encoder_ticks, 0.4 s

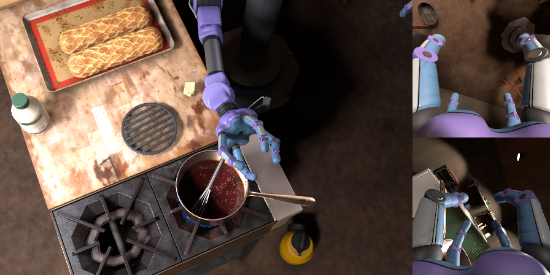R joints 27 3 76 -66 21 134, 873 -216 248, 90 27 35, 16 -94 32, 87, tips 0 -53 179, 53 0 179, 0 53 179, -53 0 179. L joints -6 132 121 147 -76 136, 444 406 242, 0 0 -100, 0 -100 0, 195, tips 0 110 179, 110 0 179, 0 -110 179, -110 0 179. Camera 1261 -425 1494, -35 6 -93, 10 99 2
2354,2087,2912,1296,2290,3571,87,0,-53,179,53,0,179,0,53,179,-53,0,179,1979,3555,3419,3719,1182,3595,195,0,110,179,110,0,179,0,-110,179,-110,0,179

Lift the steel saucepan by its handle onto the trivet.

2357,2003,2906,1475,2122,3532,87,0,-54,179,54,0,179,0,54,179,-54,0,179,1980,3554,3419,3719,1182,3595,195,0,110,179,110,0,179,0,-110,179,-110,0,179
